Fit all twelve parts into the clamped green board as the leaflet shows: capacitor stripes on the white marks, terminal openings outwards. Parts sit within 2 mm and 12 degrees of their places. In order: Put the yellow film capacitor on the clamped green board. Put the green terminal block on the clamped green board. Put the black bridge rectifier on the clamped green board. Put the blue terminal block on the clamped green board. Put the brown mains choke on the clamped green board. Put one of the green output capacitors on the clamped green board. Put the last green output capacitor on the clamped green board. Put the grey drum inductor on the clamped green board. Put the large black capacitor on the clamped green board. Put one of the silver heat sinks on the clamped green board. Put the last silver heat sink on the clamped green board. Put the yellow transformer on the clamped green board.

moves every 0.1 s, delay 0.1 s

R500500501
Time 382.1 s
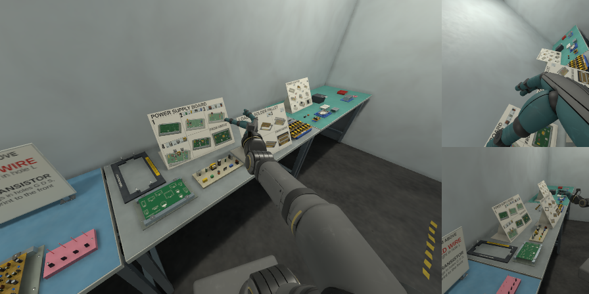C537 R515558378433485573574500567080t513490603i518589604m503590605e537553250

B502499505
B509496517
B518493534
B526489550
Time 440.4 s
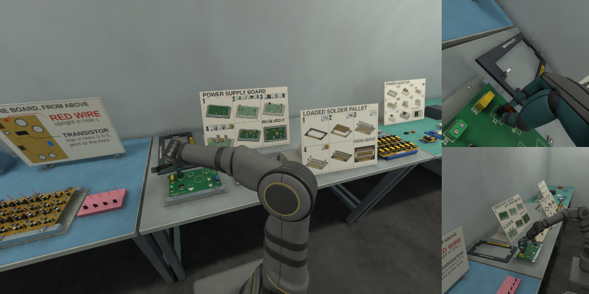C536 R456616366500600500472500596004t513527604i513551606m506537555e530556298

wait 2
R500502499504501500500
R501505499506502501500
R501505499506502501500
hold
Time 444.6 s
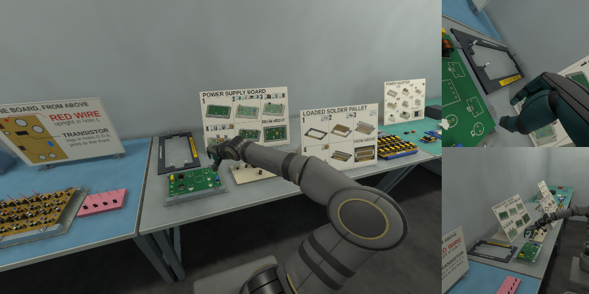C536 R496610381492597525435476573013t512522605i513557605m505537562e569567292

R578507516487477489500e537555530
R572510512483478492500
R560514509482481495500
R541517505486487497500
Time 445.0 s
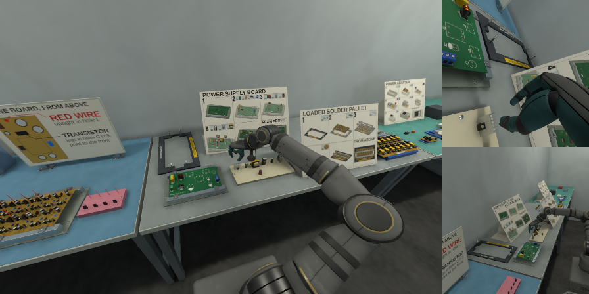C536 R521613386499599511417493556013t512522605i513557605m505537562e579583301

R523517503491492498500
R510512501
hold
hold
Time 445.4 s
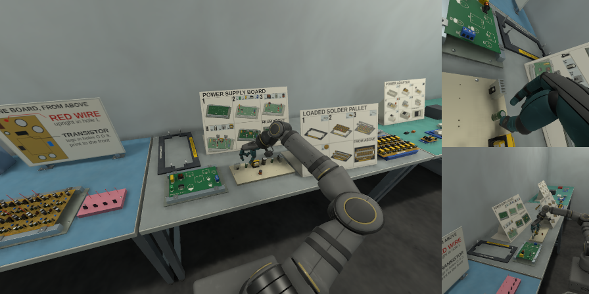C536 R530618386500600500412500548013t512522605i513557605m505537562e579587304

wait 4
R499500500
hold
hold
hold
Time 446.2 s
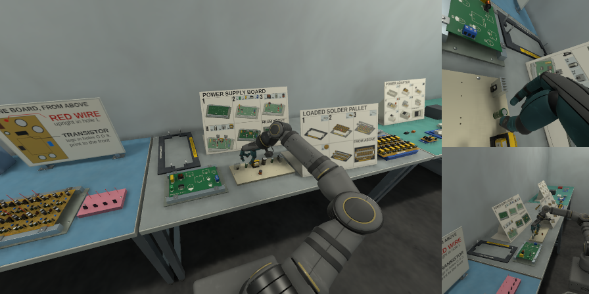C536 R529618386500600500412500548013t512522605i513557605m505537562e579586304

R499505500
R499510500
R499515500
R500516500
R500512500
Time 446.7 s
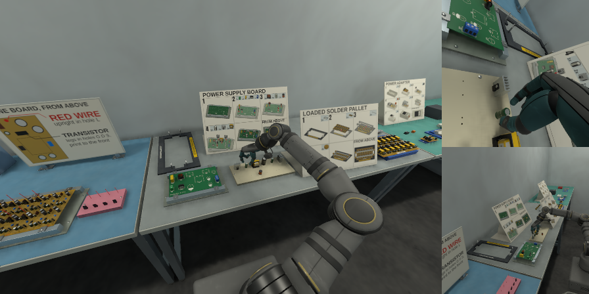C536 R529621386500600500412500548013t512522605i513557605m505537562e580587304

hold
hold
hold
hold
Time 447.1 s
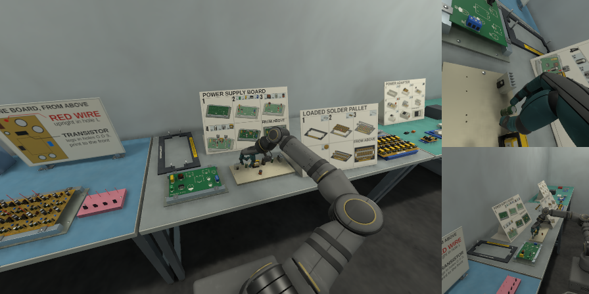C536 R529623386500600500412500548013t512522605i513557605m505537562e580588304

Rt500506500i500495500
hold
Rt500506500i500495500
Rt500505500i500495500
Rt500505500i500495500
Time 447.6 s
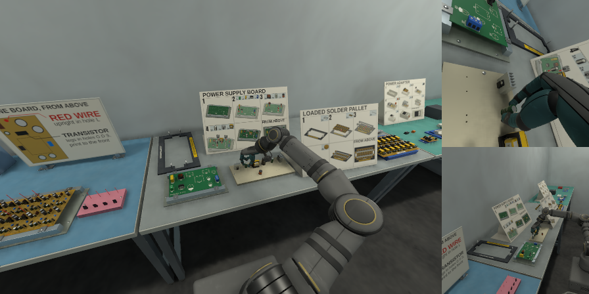C536 R529623386500600500412500548004t512528605i513552606m505537562e580588304

Rt500501500i500498500
Rt501505498i501495498m500500499
Rt501508497i501493497m500500497
R500496501
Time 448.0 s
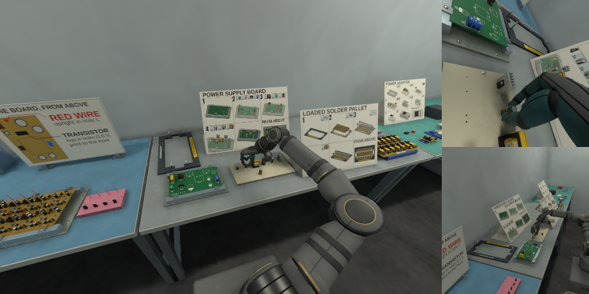C536 R529623386500600500412500548002t513529605i513550605m505537561e580588304

R499488501500501500500t501509498i501492498m500500497
R494478501503505500500m500500497
R486470501508513501500
R475470501513523502500
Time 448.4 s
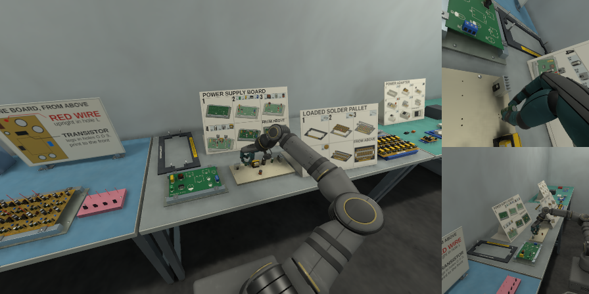C536 R528618387500600503415499552002t513529605i513550606m505537557e579585302

R465475500517532505500m500500497
R458483498517537508500e475447458
R455489494515540511500
R454493489510541514500
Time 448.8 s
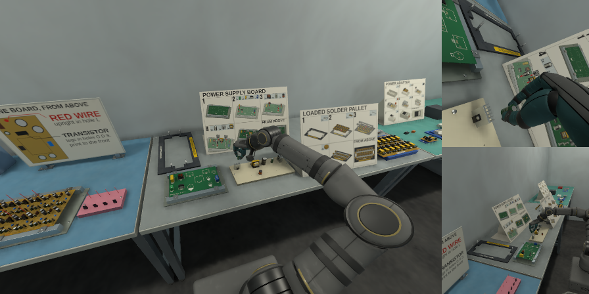C536 R516611387498598521441482579002t513529605i513550606m506537555e573569290

R454496485505542515500
R456502481499543515500
R457506478493543513500
R459509475488543511500
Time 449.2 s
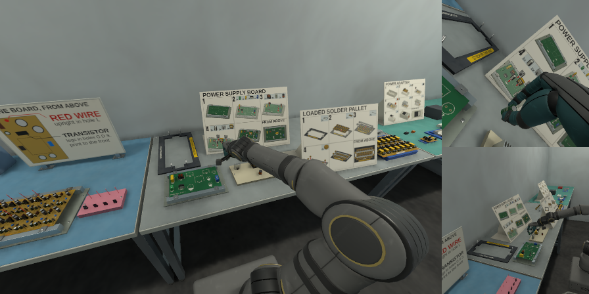C536 R502609381494597525486474596002t513530605i513550606m506537555e544552277

R461507472485543508500
R464506470483541504500
R469508469482537500500
R475512473484528497500
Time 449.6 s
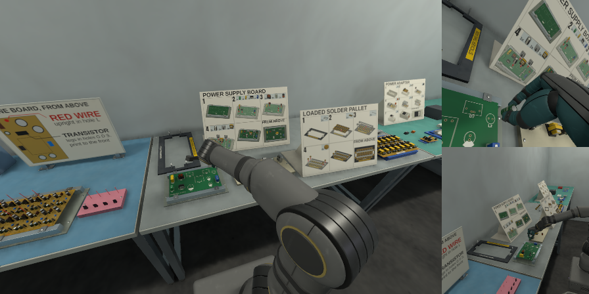C536 R490612371497599510532492594001t513530605i513550606m506537555e529550278

R484516481489519497500
R491515489494510498500
R497510495497505499500
hold
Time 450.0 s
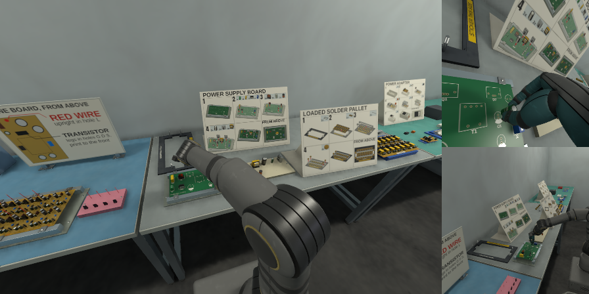C536 R486617366500600501548499588001t513530605i513550606m506537555e521551280

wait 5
R501499501
hold
hold
R501500501
hold
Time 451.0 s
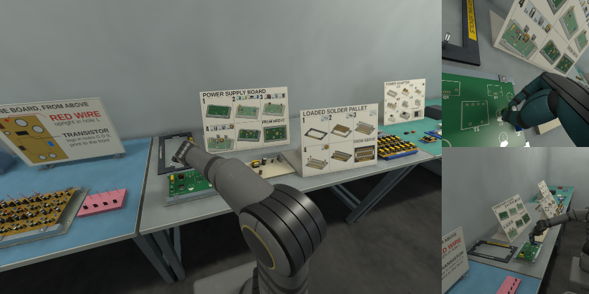C536 R486617366501600500548500588001t513530605i513550606m506537555e520551280

hold
R500503500502499499500
R499505499503498498500
R499505500
R500502501
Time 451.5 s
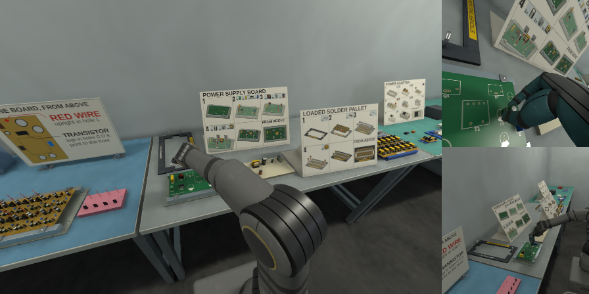C536 R486618366502600502547497588001t513530605i513550606m506537555e520551279

hold
R500500501
hold
R499500499
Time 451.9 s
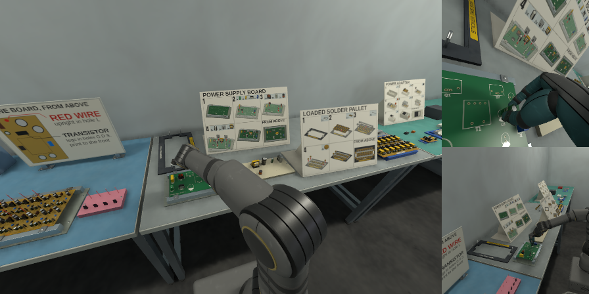C536 R486618366502600503547497588001t513530605i513550606m506537555e520551280

R500500499
R501500499
hold
R502501500
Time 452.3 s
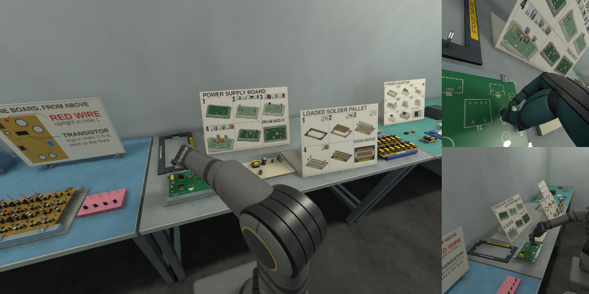C536 R486618366502600503547496588001t513530605i513550606m506537555e520551279

R502501501
R501502501
R500503501
R500503501
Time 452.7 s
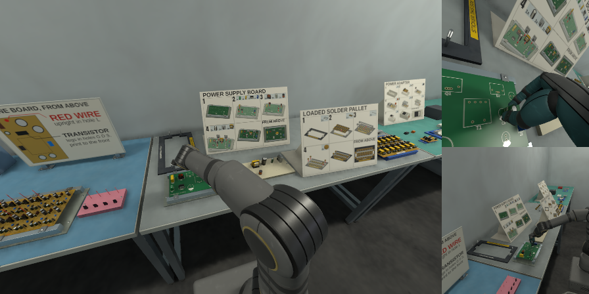C536 R486619366502600503547496588002t513529605i513550606m506537555e520551279

hold
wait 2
Rt500504499i501496499
R500501501t500501500i500499500
Rt500499500i500501500
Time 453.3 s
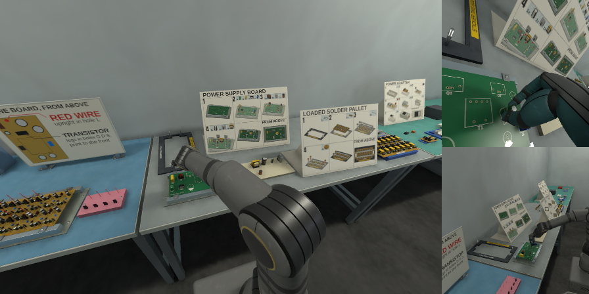C536 R486620366502600503547496588003t513529605i513551606m506537555e520551280

Rt500498500i500502500
Rt500498500i499502500
R501500500t500497500i499503500
R501498500t500494500i499505500m500499502
R501495500t500495499i500504499m500498503
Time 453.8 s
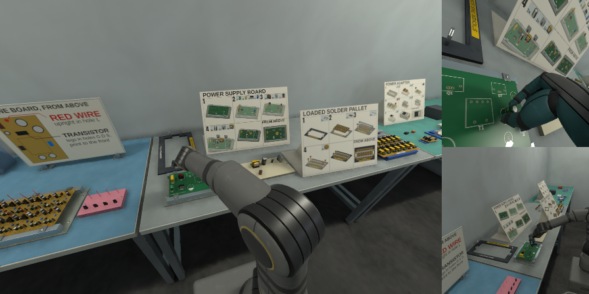C536 R486620366502600503547497588007t512526605i513554606m506537555e520551280

R503487502501500501500m500500506
R507480506503501501500
R520477515509502503500
R534478525514504505500i500499500m500500502
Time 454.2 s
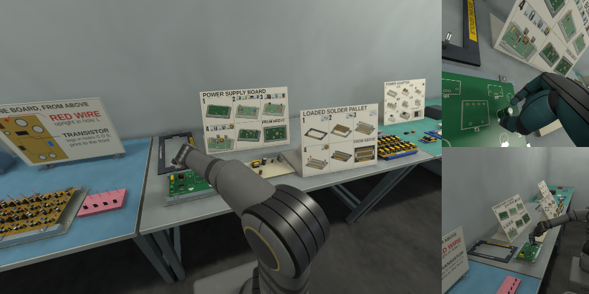C536 R487616367502600504547495588013t512522604i513557605m506536560e523551279

R550483534519505506500
R560488539520506505500
R566493539518507503500
R569496537514508501500
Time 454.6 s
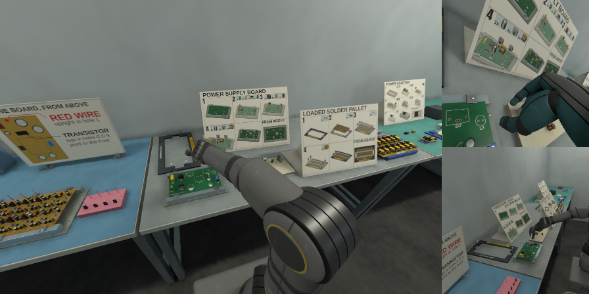C536 R502610378496597524553482583012t512522604i513557605m506536562e531550278

R571498534509508499500
R573500531505508497500
R575501527499508497500
R577501523493508497500e474505521
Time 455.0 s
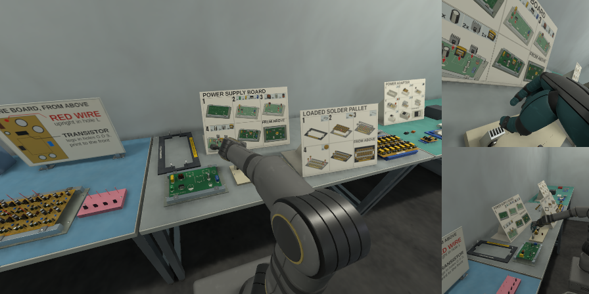C536 R525610389500594533559473576012t512522604i513556605m506536562e529551280

R578502519486509499500e472508532
R577503516481508500500
R571508512479507502500
R560515509478505504500
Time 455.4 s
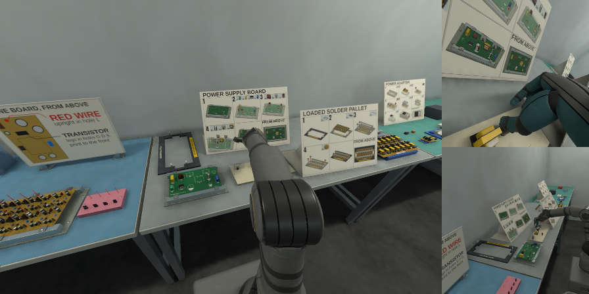C536 R550610395504598518567484573012t512522604i513556605m506536562e521554292

R541520505484503504500
R523521502490502503500
R510516500
hold
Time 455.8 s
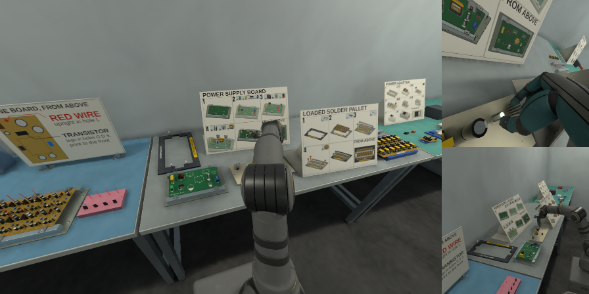C536 R563617396500600500570499572012t512522604i513556605m506536562e522558301

hold
hold
hold
R500505501
R500510501
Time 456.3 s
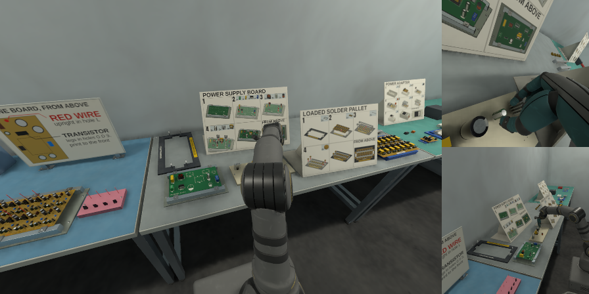C536 R563618396500600500570500572012t512522604i513556605m506536562e522558302

R500515500
R500516500
R500512500
hold
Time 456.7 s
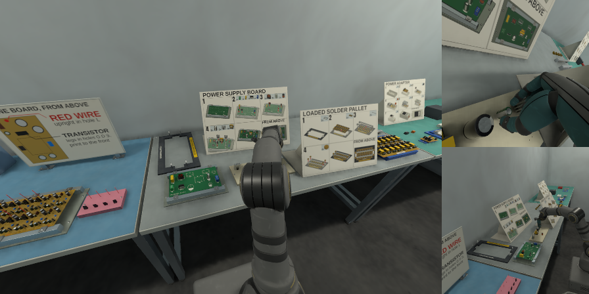C536 R563622396500600500570500572012t512522604i513556605m506536562e521559303

hold
hold
hold
R500500500t500504500i500496500
hold
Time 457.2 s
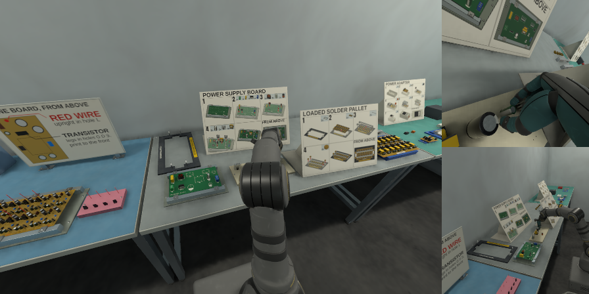C536 R563624396500600500570500572011t512522604i513556605m506536562e521559303

Rt500504500i500496500
Rt500504500i500496500
Ri500496500
Rt500504500i500496500
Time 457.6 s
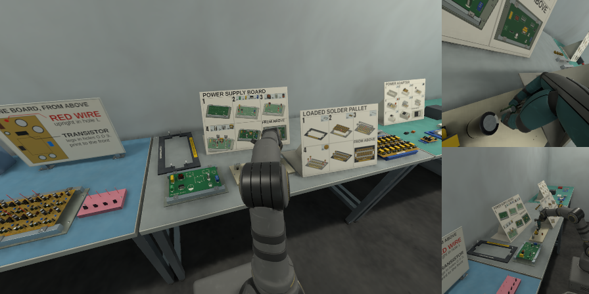C536 R563624396500600500570500572004t513527604i513551605m506536562e521559303

Rt500499500i500498500
Rt501503499i501496499
Rt501506498i501494498m500500498
Rm500500497
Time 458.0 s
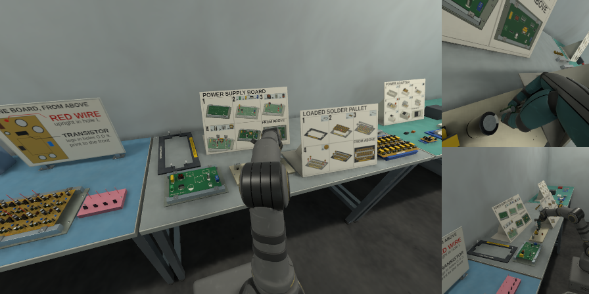C536 R563624396500600500570500572003t513527604i513549605m506536561e521559303

R500496500t500507498i501494498
R500488500m500500497
R494478501502496500500
R484469501505491499500m500500497
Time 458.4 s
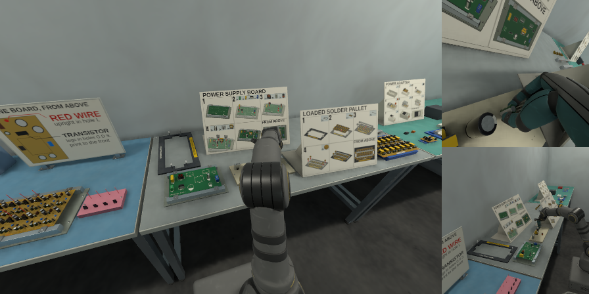C536 R562620396501600501569499573002t513528604i514549605m506536557e522558302

R468467500509483498500
R450471498512474496500
R436478495514467495500m500501498
R428485490513461495500
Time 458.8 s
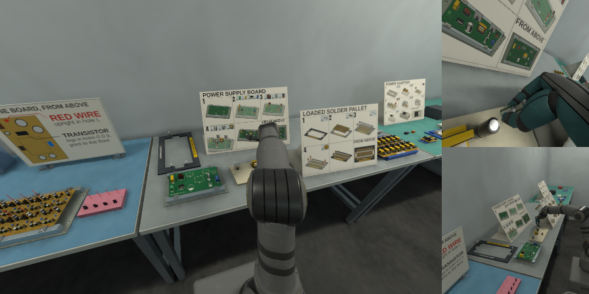C536 R550611396503599512550488586002t512528604i514549605m506537555e524553290

R426491484510459495500
R427495478507458495500
R428497472503459495500
R431498467500459496500
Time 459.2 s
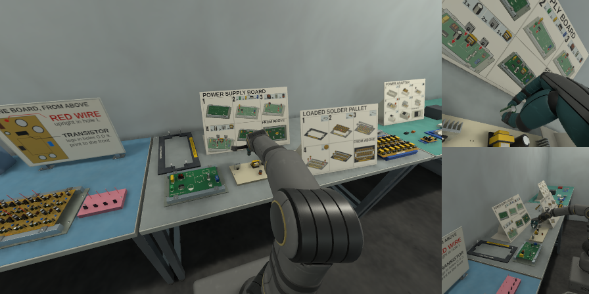C536 R526609390500597523506477597003t512528604i514549605m506537554e532550278

R434500462496460496500
R437502457493460496500e527503486
R440504453491461495500
R443505449489462495500
